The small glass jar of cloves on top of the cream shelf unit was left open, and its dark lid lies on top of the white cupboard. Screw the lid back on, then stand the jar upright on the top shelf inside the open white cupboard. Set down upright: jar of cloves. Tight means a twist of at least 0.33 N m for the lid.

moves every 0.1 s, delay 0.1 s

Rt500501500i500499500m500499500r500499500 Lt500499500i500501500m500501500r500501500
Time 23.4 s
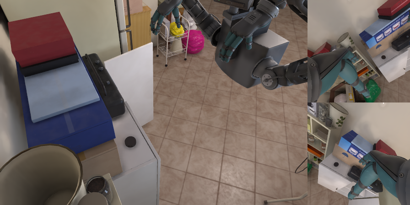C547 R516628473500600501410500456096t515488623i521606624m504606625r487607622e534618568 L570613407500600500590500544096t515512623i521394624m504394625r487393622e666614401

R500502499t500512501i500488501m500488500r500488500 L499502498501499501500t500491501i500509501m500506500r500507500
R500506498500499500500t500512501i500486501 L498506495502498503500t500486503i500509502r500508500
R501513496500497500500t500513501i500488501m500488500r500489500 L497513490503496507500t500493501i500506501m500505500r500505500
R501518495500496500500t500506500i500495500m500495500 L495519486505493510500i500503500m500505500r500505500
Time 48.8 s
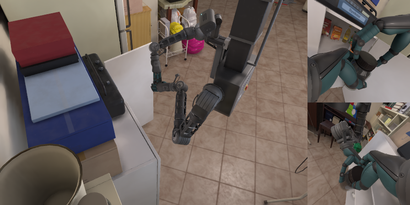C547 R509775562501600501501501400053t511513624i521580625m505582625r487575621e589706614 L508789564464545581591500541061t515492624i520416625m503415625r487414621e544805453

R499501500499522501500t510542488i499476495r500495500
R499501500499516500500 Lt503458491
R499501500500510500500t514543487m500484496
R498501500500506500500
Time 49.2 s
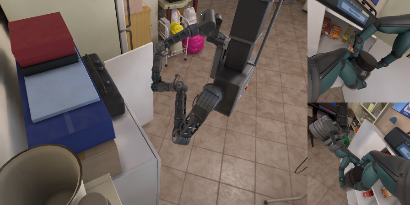C547 R509775562500600500475500403053t508513624i522579625m506582625r487574622e593703616 L508789564464545582592500540061t514492624i520416626m504415626r487413621e544805453

R498501500500505501500t515543487r500498499
R499501501500506500500t514543487i497476495r501500500 Lt506460491i500526495m501516496r501508500
R499501502501506500500
R499501501501505500500r500498500
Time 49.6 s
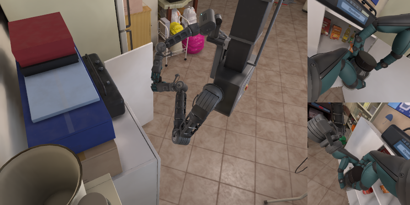C547 R509775562500600499468499405053t513513624i521580625m506581625r487574622e594701616 L508790565465545582592500540058t513490624i521418625m504416625r487413621e544805453

R499501501501504500500
R499501502501504500500
R499501502501504500500t512543487r500501500
R498502502500504500500
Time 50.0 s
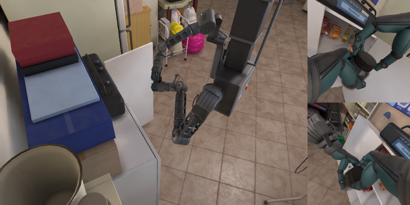C547 R509775562500600500464500407053t513513624i521580625m506581625r487573622e595700616 L508790565465545582592499540058t513490624i521418625m504416625r487413621e544805453

R498502502500504500500 Lt507461492i499523496
R498501502501504501500r501496499
hold
R499501501501502500500
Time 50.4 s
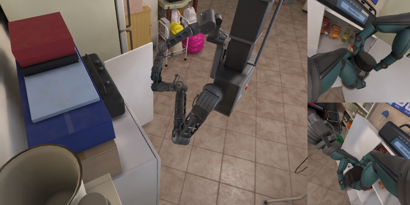C547 R509775562500600499461499408053t513513624i521580625m506581625r487573622e596700617 L508790565465546582592499540058t514490624i520418625m504416625r487413621e544805453

Rt513543486m499484496r500499500 Lt508461492
hold
Rt508527495i498485498m500490498
Rt501505500i500497500m501498500r500499500
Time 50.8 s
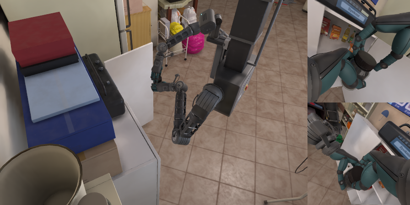C547 R509775561500600499461500408053t514513624i521580625m505581625r487573622e595700617 L508790565465546582592500539058t514490624i520418625m504416625r487413622e544805453

Rt499498500i500501500m501502500r500502500
Rt500496500i500503500m500504500r500504500
Rt501491499i499507500m500507500r500512500
Rt501494500i499506500m499507500 Lt503460491m501514497r501508499
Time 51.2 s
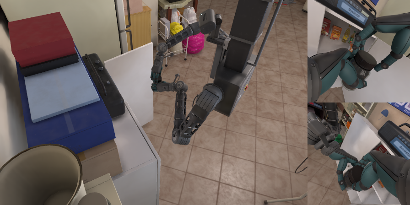C547 R509775562500600500460500408059t513510624i522583626m506585625r487575622e595699616 L508789565464545581591500540057t517490624i520418625m504417625r487415622e544805453

Rt501498500i499505500m498504500
Rt501503501i500501500m498498500
Rt501503500i500497500m499495500 Lt500460491
Ri500495500
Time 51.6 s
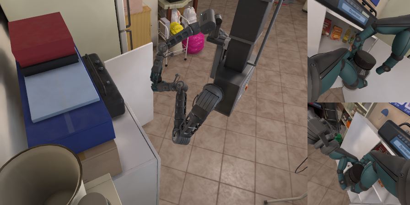C547 R509776562500600500460500408069t514506624i521590626m504590625r487585622e595699616 L508789564463545581591500541057t518490624i520418625m504417625r487415621e544805453

Rt500501500
Rt500501500
R500499501t500498500i500501500m500502500r500503500 L498501499500499500500
R500495501 L496506497500498500500
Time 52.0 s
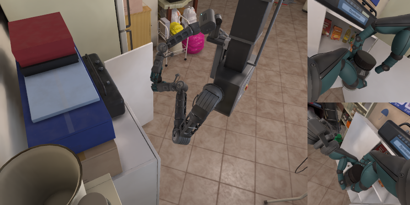C547 R509776562500600500460500408063t515508624i521587626m504586626r487586622e595699616 L508789564463545581591500541057t517490624i520418625m504417625r487415621e545805453

R500490501t500494500i501505500m500505500r500506500 L491514495500495500500
R500483500i501505500m500505500 L484522491500492500500t500460491i500523496
R501479501 L477527488500489500500
R504474502i500501500m500501500 L469528484500487500500e501500494
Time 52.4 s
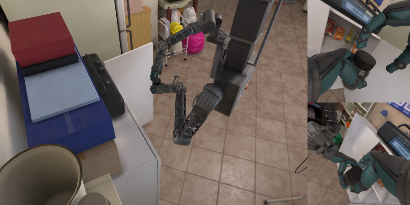C547 R509771562500600500460500408075t515502624i522592626m504592626r487592622e597697616 L503796562456545578587500549057t516490624i520418625m504417625r487414621e547806451

R510473506i499499500 L463528481500486500500e498499495
R518474511 L459527478500486501500e497499497
R524478515 L459526478500485501500e498500500
R528481518 L459525478500485501500e497500503
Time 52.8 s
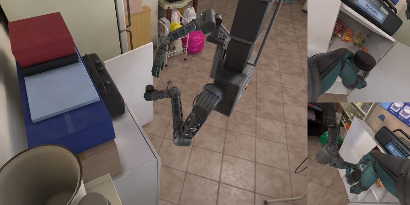C547 R513762564500600500460500408076t515502624i521592626m504592626r487592622e602693618 L490806555444545570578501562057t515490624i520419625m504417625r487414621e546805450

R528484518 L458524479500486500500e496499506
R526485517 L457523479500487500500e494498506
R524487514 L457521478500487500500e492497507
R520489512 L457518478499488500500
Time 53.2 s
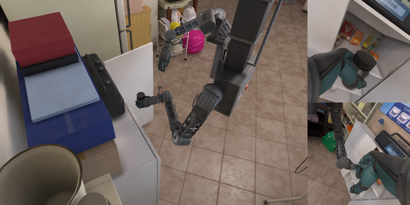C547 R525754572500600500460500408075t515502624i521592626m504592626r487592622e617688624 L470818545430544556563501578057t515490624i520419625m504417625r487414621e544805452

R516491510 L457516479499490500500
R511493508 L459514480500492500500
R507496505 L460512480500493500500
R503498502 L461510480500494500500e486494503
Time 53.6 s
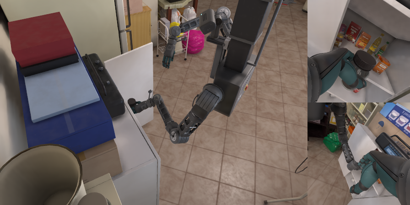C547 R532751576500600500460500408075t515502624i521592626m504592626r487592622e623688626 L453825537423544546552501585057t515490624i520419625m504417625r487414621e540803455

L461508480500495500500e484492503
L460506479500495500500e484492503
L460505479500496500500e485492504
L459505480500497500500e484491504
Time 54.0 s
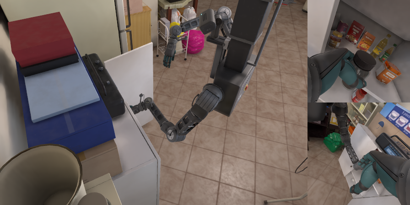C547 R532751576500600500460500408075t515502624i521592626m504592626r487592622e623688626 L437829528420544540546502589057t515490624i520419625m504417625r487414621e534800456

L460504480500498500500e484490504
L462503481499498500500e484490505
L467502483500498500500
L475501487500498500500
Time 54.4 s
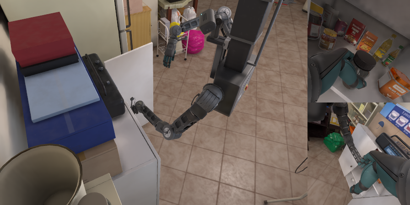C547 R532751576500600500460500408075t515502624i521592626m504592626r487592622e623688626 L421831521418544538543502590057t515490624i520419625m504417625r487414621e527796459

L484501492
L492500496
hold
hold
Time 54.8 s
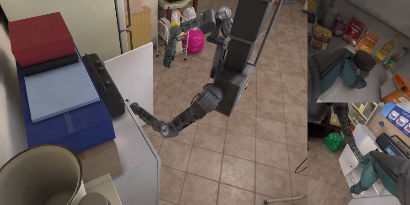C547 R532751576500600500460500408075t515502624i521592626m504592626r487592622e623688626 L415832518418543537542502591057t515490624i520419625m504417625r487414621e526795460

hold
hold
hold
R499500501
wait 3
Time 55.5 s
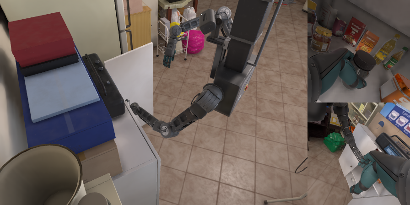C547 R532751576500600500460500408075t515502624i521592626m504592626r487592622e623688626 L415832518418543537542502591057t515490624i520419625m504417625r487414621e526795460

L500500500
L500502500
L500504500t500460491
L500505500
L499505500
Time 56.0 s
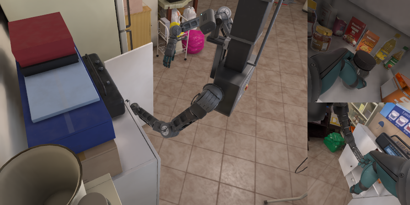C547 R532751576500600500460500408075t515502624i521592626m504592626r487592622e623688626 L415833518418544537542502591057t515490624i520419625m504417625r487414621e526795460

L499505500
L499504501
L500504501
L500505500500500499500
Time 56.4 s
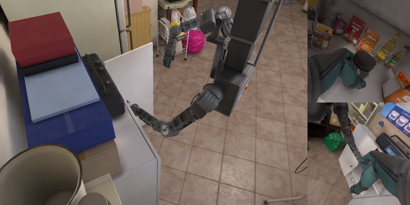C547 R532751576500600500460500408075t515502624i521592626m504592626r487592622e623688626 L415835518418543537542502591057t514490624i520419625m504416625r487414621e526795461

L500505500
L500499500500500500500
hold
hold
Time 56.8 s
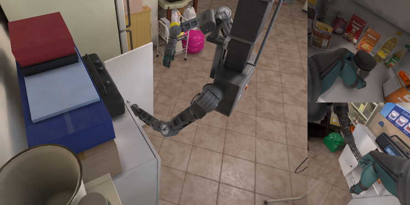C547 R532751576500600500460500408075t515502624i521592626m504592626r487592622e623688626 L415836518418544537542502591057t514490624i521419625m504417625r488414621e526795462

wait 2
Lt502460491
Lt502462492i500521496m500513497r500508500
L500500500t501481498i500510499m500507499r500504500
Lt500501500i500499500m501500500r500499500
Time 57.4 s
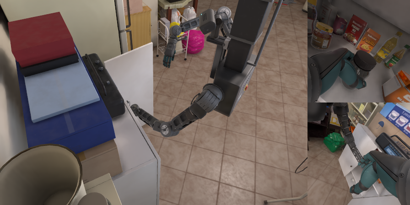C547 R532751576500600500460500408075t515502624i521592626m504592626r487592622e623688626 L415836518418544537542502591057t515490624i521419625m504416625r487414621e526795462

Lt500502500i500498500m500498500r500498500
Lt500503500i500496500m500496500r500496500
Lt500507500i500492500m500492500r500492500
Lt500506500r500495500
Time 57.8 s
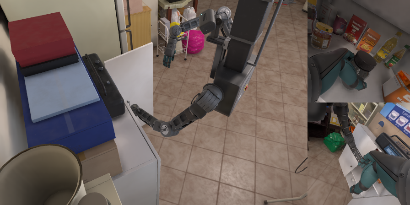C547 R532751576500600500460500408075t515502624i521592626m504592626r487592622e623688626 L415836518418543537542502591065t515494624i521415625m504413625r487410621e526795462

Lt500503500i500496500m500498500r501500500
Lt500501500i500498500m500499500r500501500
L504500498t500510500i500491501m500490500r500491500
L510499495r500491500
L518498492i500493500r500493500
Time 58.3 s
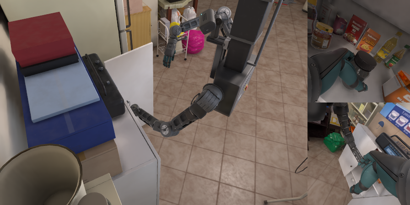C547 R532751576500600500460500408075t515502624i521592626m504592626r487592622e623688626 L416836517418543537542502591087t514505625i521402626m504402625r487402622e527796460

L526496489
L531495490r500499500
L534495495
L537495505
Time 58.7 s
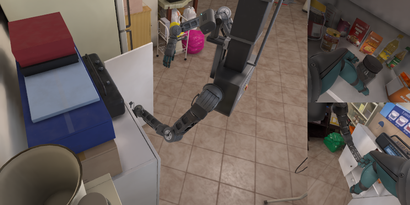C547 R532751576500600500460500408075t515502624i521592626m504592626r487592622e623688626 L425834514418544537542502591094t514509624i521400626m504398625r488398622e532799452

L540495514e515507493
L544495520
L545494522
L544495522
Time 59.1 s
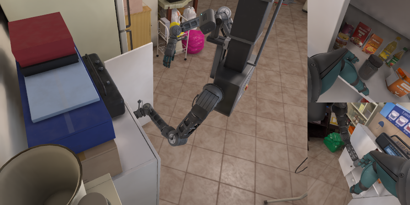C547 R532751576500600500460500408075t515502624i521592626m504592626r487592622e623688626 L443832519418544537542502591094t514509624i521400626m504398625r488398622e541803449

L539495520
L531496516e510505505
L522497511
L512498507
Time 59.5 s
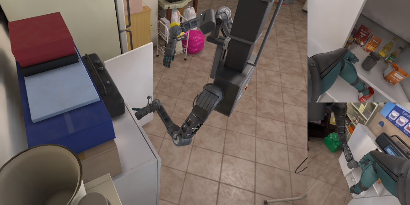C547 R532751576500600500460500408075t515502624i521592626m504592626r487592622e623688626 L457830525418544537542502591094t514509624i521401626m504398625r488398622e545805451

L505499503
hold
hold
hold
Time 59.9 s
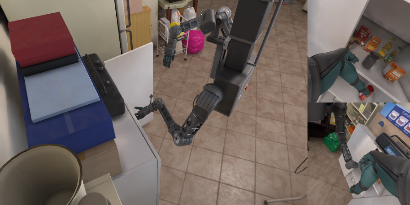C547 R532751576500600500460500408075t515502624i521592626m504592626r487592622e623688626 L460830527418543537542502591094t514509624i521401626m504398625r488398622e547806451

hold
hold
hold
hold
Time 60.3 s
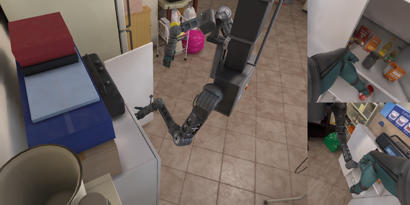C547 R532751576500600500460500408075t515502624i521592626m504592626r487592622e623688626 L460830527418543537542502591094t514509624i521401626m504398625r488398622e546806451

hold
hold
hold
hold
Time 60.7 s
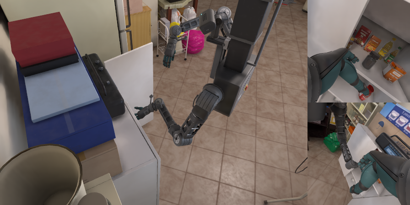C547 R532751576500600500460500408075t515502624i521592626m504592626r487592622e623688626 L460830527418543537542502591094t514509624i521401626m504398625r488398622e546806451

done
